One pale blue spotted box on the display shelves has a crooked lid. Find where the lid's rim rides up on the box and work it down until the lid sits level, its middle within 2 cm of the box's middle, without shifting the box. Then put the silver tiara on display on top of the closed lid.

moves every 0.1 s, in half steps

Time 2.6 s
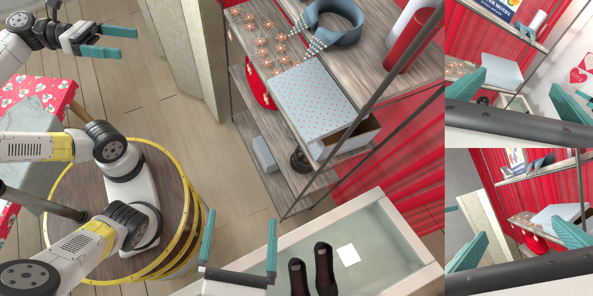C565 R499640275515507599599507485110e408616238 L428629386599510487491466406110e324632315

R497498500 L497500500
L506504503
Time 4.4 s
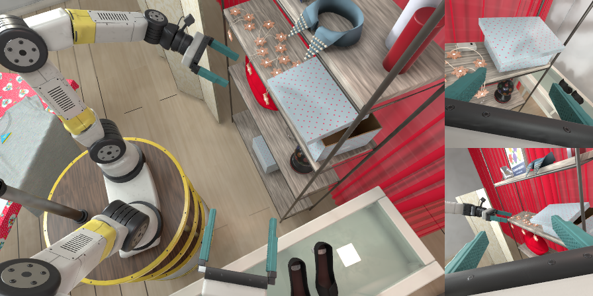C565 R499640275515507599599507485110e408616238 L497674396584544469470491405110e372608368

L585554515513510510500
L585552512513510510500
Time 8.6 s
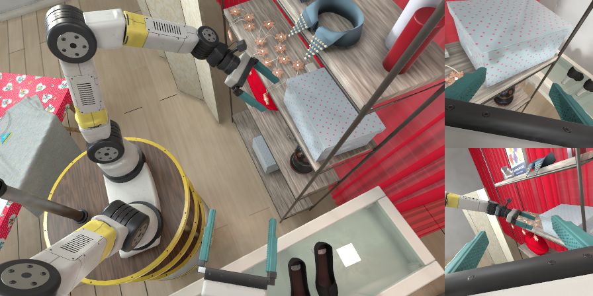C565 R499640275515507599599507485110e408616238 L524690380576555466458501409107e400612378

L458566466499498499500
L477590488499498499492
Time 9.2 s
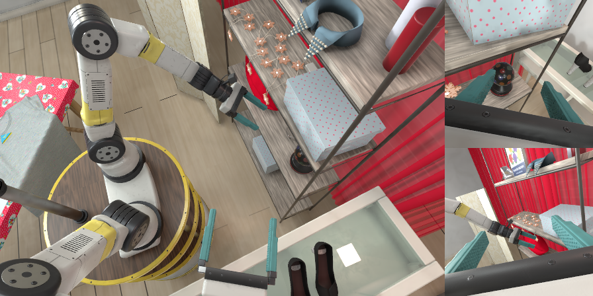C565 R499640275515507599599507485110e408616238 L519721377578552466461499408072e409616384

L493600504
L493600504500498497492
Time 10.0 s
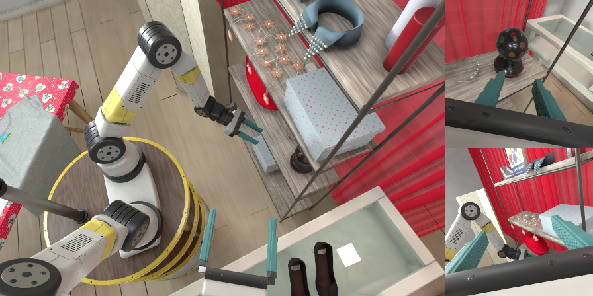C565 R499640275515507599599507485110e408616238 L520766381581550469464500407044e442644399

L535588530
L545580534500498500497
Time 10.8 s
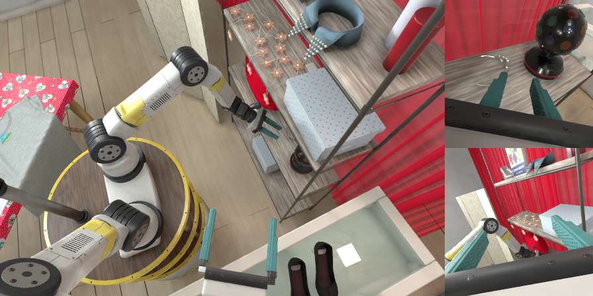C565 R499640275515507599599507485110e408616238 L547792400580551469464499407041e457677406

L544512530
L525506520
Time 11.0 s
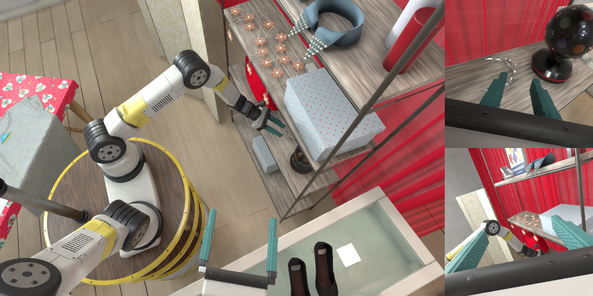C565 R499640275515507599599507485110e408616238 L551794402580551469464499407041e458681406

L513500510
hold
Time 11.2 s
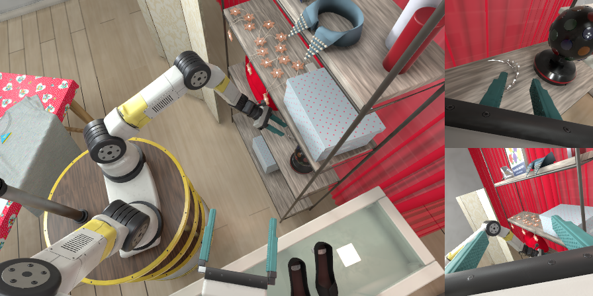C565 R499640275515507599599507485110e408616238 L553794403580551469464499407041e458682407

L497498500501500501500
L497498500
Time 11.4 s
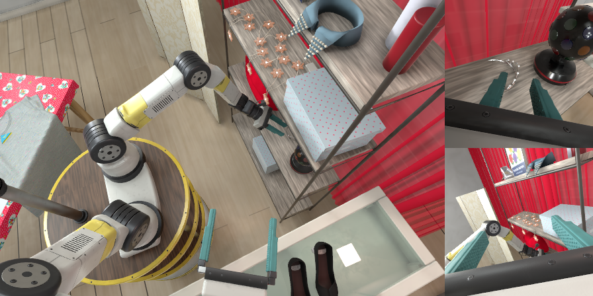C565 R499640275515507599599507485110e408616238 L552794403580552469464500407041e458682406

hold
hold
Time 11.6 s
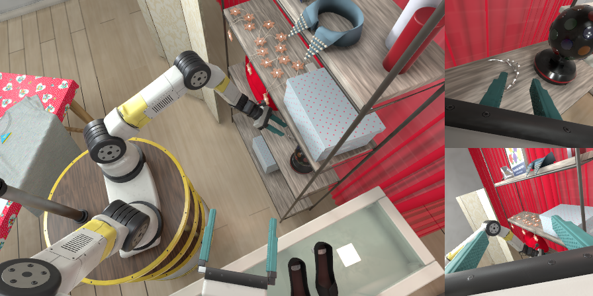C565 R499640275515507599599507485110e408616238 L552794403580552469464500407041e458682406

hold
hold
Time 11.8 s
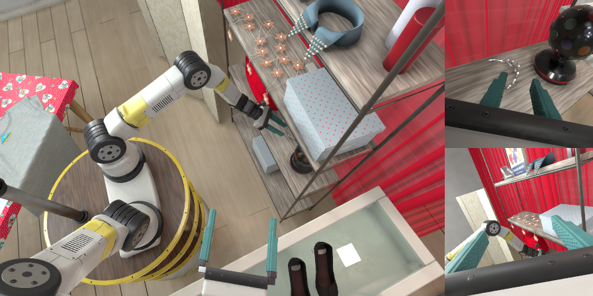C565 R499640275515507599599507485110e408616238 L552794403580552469464500407041e458682406

L499498499
hold
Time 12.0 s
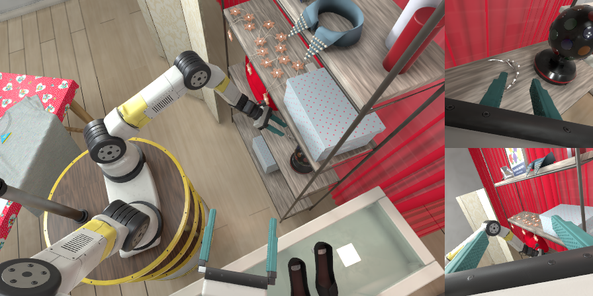C565 R499640275515507599599507485110e408616238 L553794403580552469464500407041e458682406

hold
hold
L509508497
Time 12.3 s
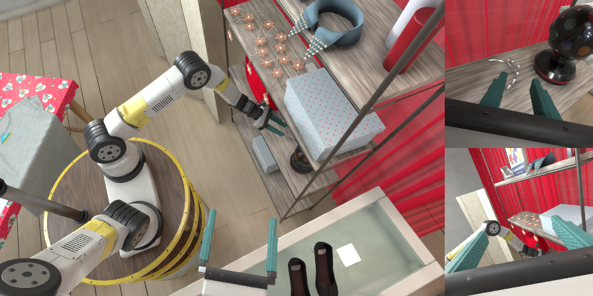C565 R499640275515507599599507485110e408616238 L553794403580552469464500407041e458682406

L523518495
L538530488
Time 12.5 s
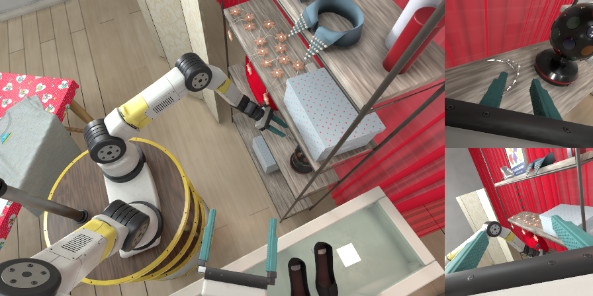C565 R499640275515507599599507485110e408616238 L555796402580552469464500407041e460685406

L547538482
L548540481
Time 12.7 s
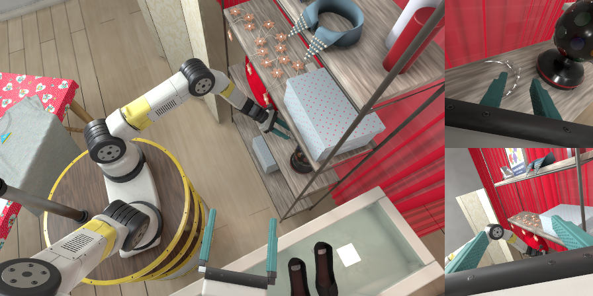C565 R499640275515507599599507485110e408616238 L561800400580552469464499407041e462691404

L545536483501498499460
L537528486
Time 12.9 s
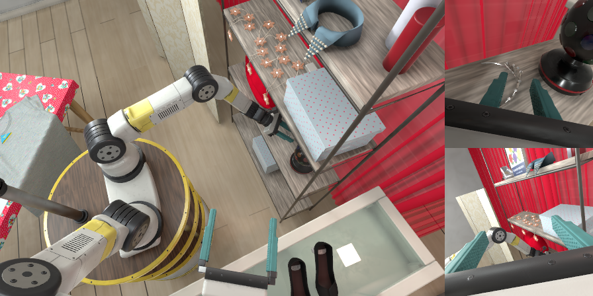C565 R499640275515507599599507485110e408616238 L566805399580552469464500407041e464697402

L524518490
L510508496
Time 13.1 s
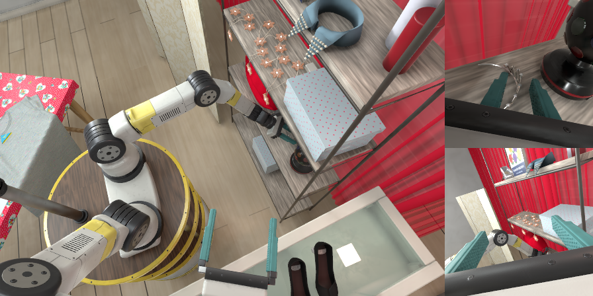C565 R499640275515507599599507485110e408616238 L569807397580552470464500407029e465701400

R496498501 L501502499
hold
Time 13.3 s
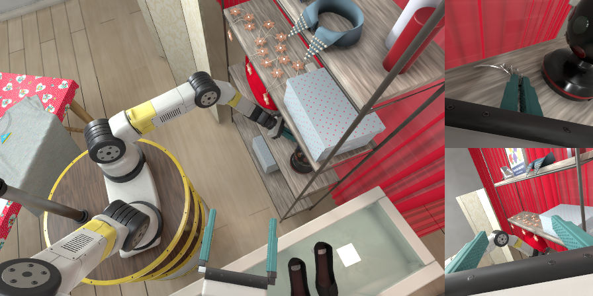C565 R499640275515507599599507485110e408616238 L570807397580552470465500406006e465701400

hold
hold
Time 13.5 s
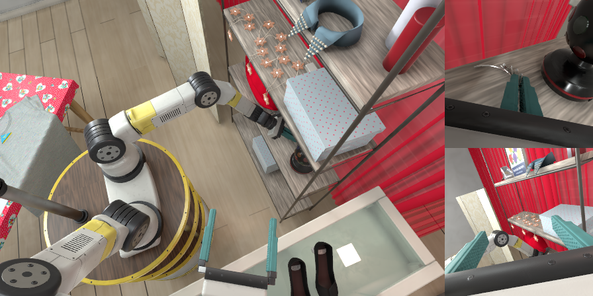C565 R499640275515507599599507485110e408616238 L570807397580552470465500406006e465701400

L494488503
L490476504
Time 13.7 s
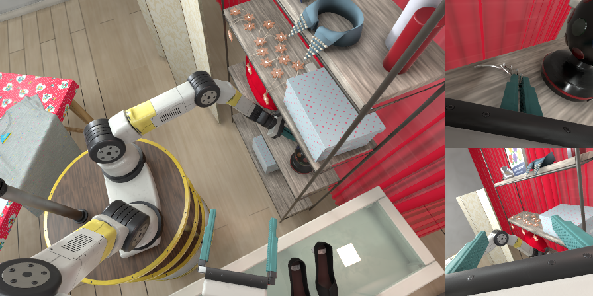C565 R499640275515507599599507485110e408616238 L569807397580552470465500406006e465700400

L477466508
L466460511
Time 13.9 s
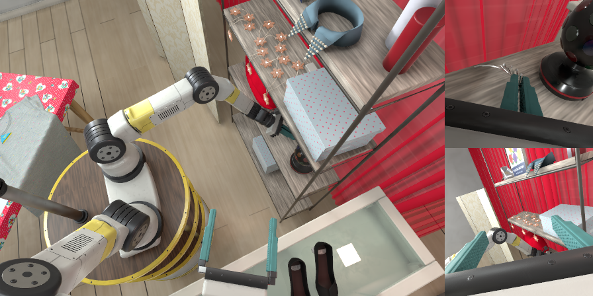C565 R499640275515507599599507485110e408616238 L566802399580552470465500406006e464696401

L459462515
L457470514
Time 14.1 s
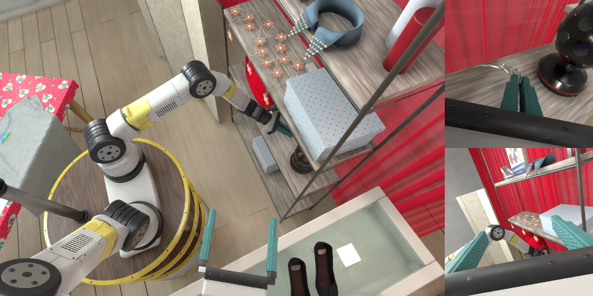C565 R499640275515507599599507485110e408616238 L562798400580552470465500406006e462690403

L465480512
L477486508
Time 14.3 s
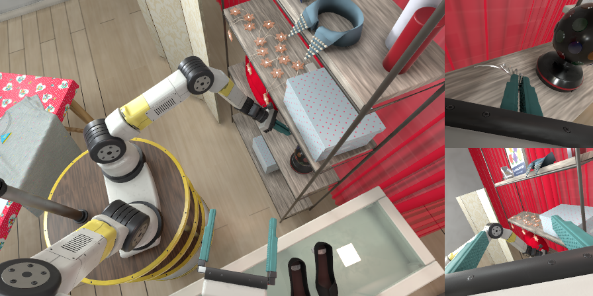C565 R499640275515507599599507485110e408616238 L558797401580552470465500406006e461687405

L489492503
hold
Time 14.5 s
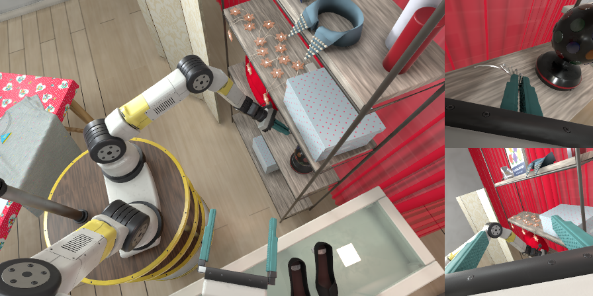C565 R499640275515507599599507485110e408616238 L558796402580552470465500406006e460686405

hold
hold
L486494494e501494496
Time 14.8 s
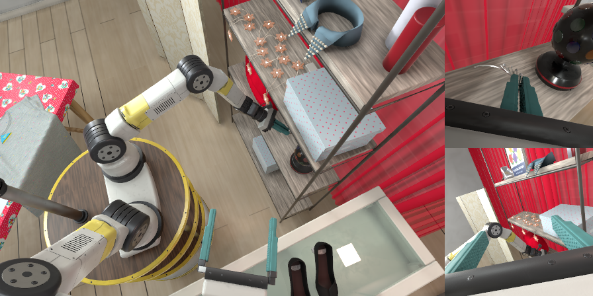C565 R499640275515507599599507485110e408616238 L557796401580552470465500406006e460686405

L469488488e497480497
L449478480499502499500e490464501
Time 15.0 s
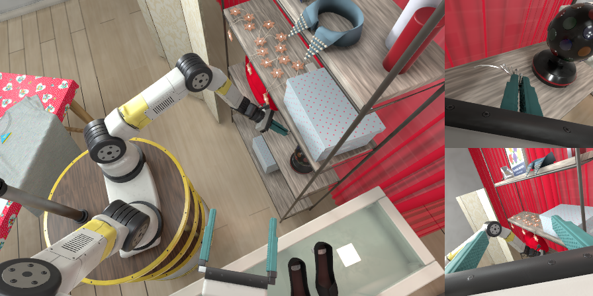C565 R499640275515507599599507485110e408616238 L553794400580551470465500406006e460683405

L431472472
L417468464
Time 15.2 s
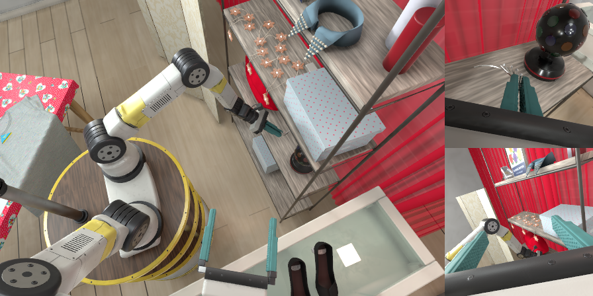C565 R499640275515507599599507485110e408616238 L545791396580551469464500407006e458677405

L413462460
L413454457499502499500
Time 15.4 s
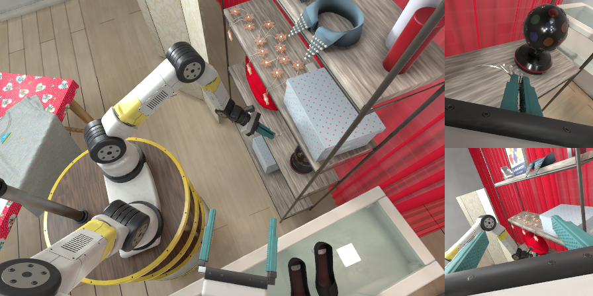C565 R499640275515507599599507485110e408616238 L536787392581551470464500407006e455670405

L416448457497504497500
L424438457496504496500
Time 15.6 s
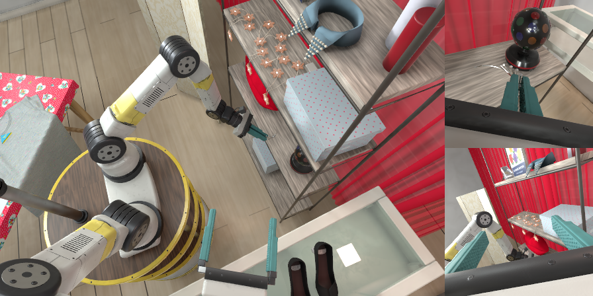C565 R499640275515507599599507485110e408616238 L527781387581550468464500407006e452663405

L433428454497504494500
L444420454496502493500
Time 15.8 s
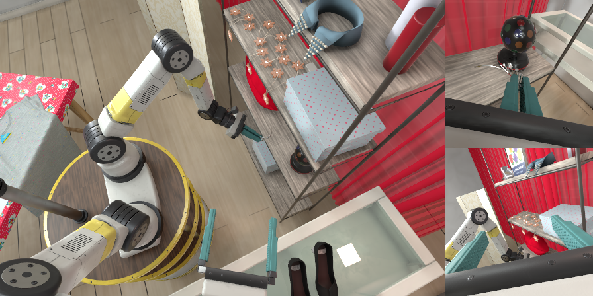C565 R499640275515507599599507485110e408616238 L520773382582548467463500407006e448656404

L454414456494502491500
L465406456496504490500
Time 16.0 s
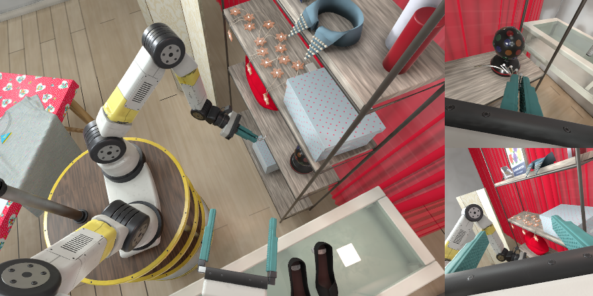C565 R499640275515507599599507485110e408616238 L515763377583544466463500407006e443649402

L476402459494502489500
L488398462493502490500
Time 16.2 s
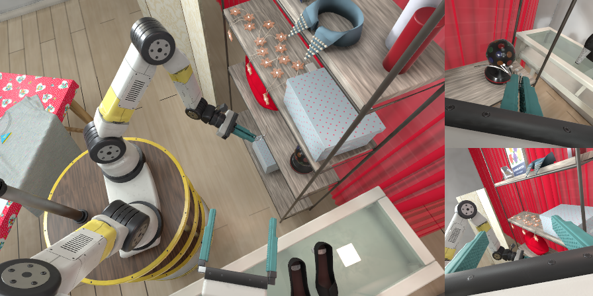C565 R499640275515507599599507485110e408616238 L513752373585540465462499407006e438641399

L495396463494502489500
L499396465494502489500
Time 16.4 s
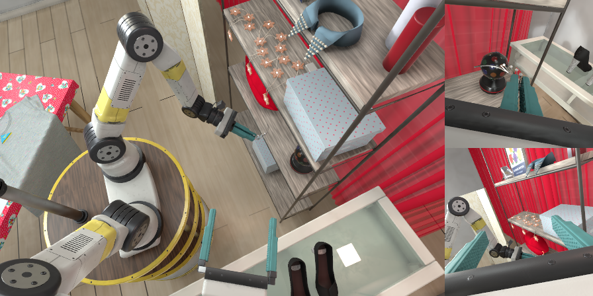C565 R499640275515507599599507485110e408616238 L513741369586536464462499408006e431633395

L502396465493502487500
L502396465493502487500
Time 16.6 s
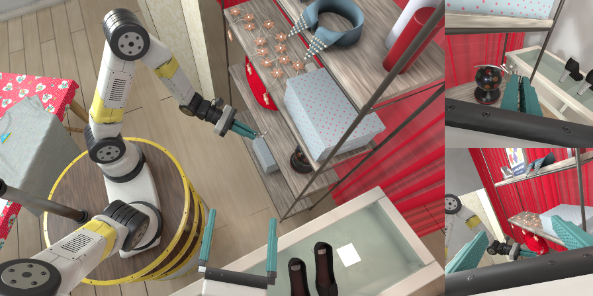C565 R499640275515507599599507485110e408616238 L514729365587532463461499408006e425627392

L502394467493500487500
L502396467494500489500
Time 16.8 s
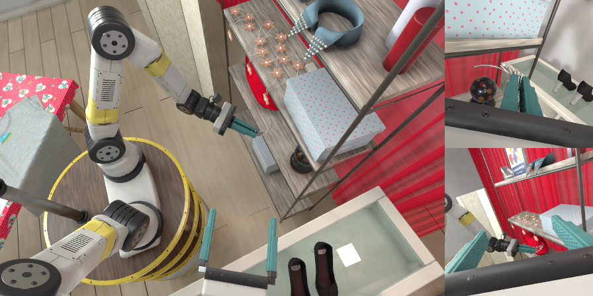C565 R499640275515507599599507485110e408616238 L514718361589527462461498408006e418621387

L500396466494502489500
L500394466494502489500
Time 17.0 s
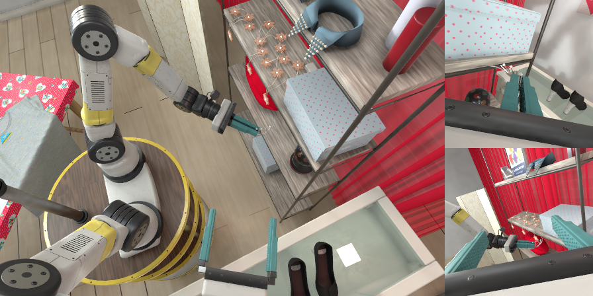C565 R499640275515507599599507485110e408616238 L514706357589523461460498408006e410616383

L502396467494502489500
L510396470494502489500
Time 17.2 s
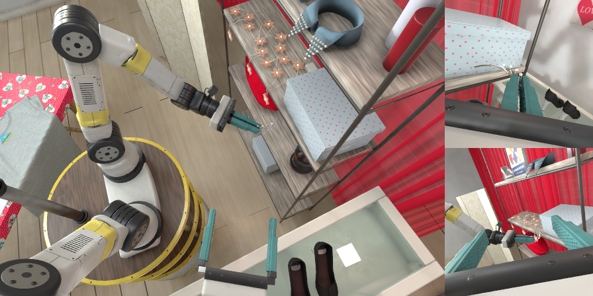C565 R499640275515507599599507485110e408616238 L515695354590518460460498409006e403613379

L521400473497502491500
L541410482501504499500
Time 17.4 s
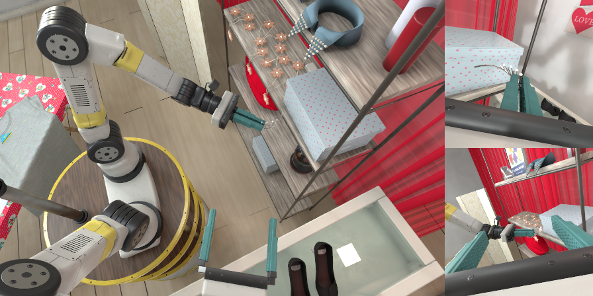C565 R499640275515507599599507485110e408616238 L518684351590516459458498409006e397611375

L561424491504504504500
L578446502506506511500
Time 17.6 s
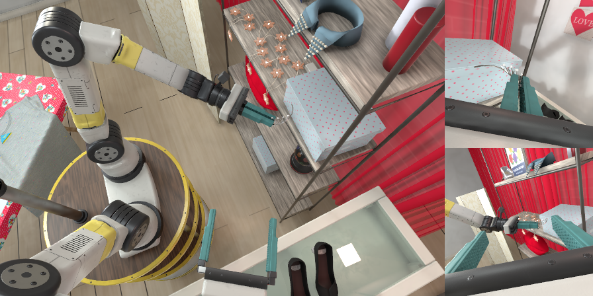C565 R499640275515507599599507485110e408616238 L526677350588519457457499410006e396610374

L588468515510506516500
L595488525513506519500
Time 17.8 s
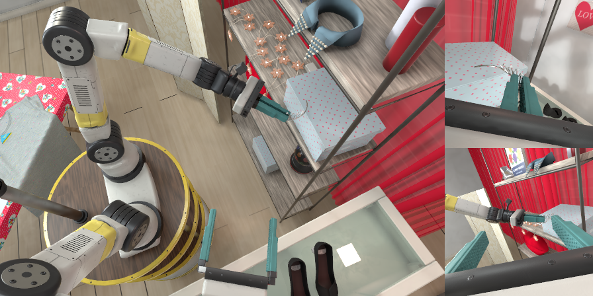C565 R499640275515507599599507485110e408616238 L537674352585527456454499411006e400612375

L596500529513506521500
L596506532513506521500
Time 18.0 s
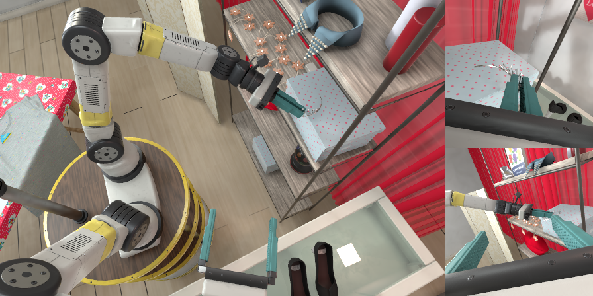C565 R499640275515507599599507485110e408616238 L548675355581537455452499412006e409615378

L593510532513504521500
L585512526513504519500
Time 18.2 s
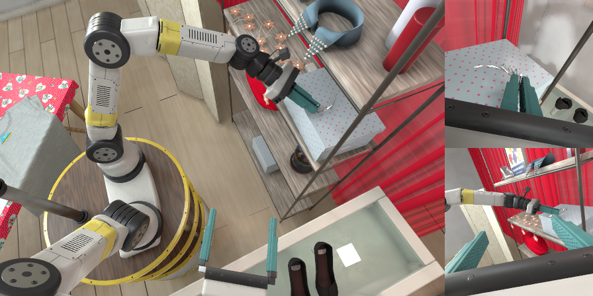C565 R499640275515507599599507485110e408616238 L558676359577545455450500413006e419619378

L572516519510504516500
L548518506506502509500
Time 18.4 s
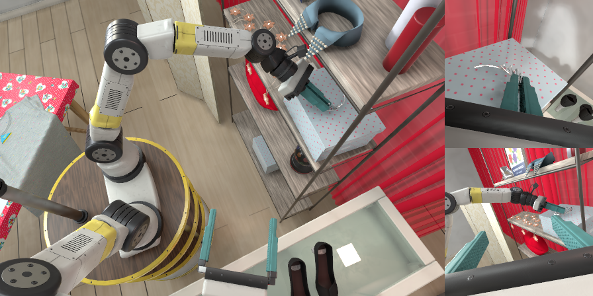C565 R499640275515507599599507485110e408616238 L566678360574551456449500414006e429623377

L525518497
L507510496
